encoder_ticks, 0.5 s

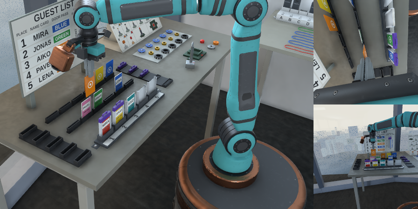R joints -34 3 95 0 82 -51, 578 350 979, 0 0 -100, -100 9 0, 1. Camera -102 1331 1666, 32 -76 -57, -91 -42 6
1660,2077,3129,2048,2984,1469,1

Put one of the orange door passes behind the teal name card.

1656,1935,3259,2048,2997,1472,0
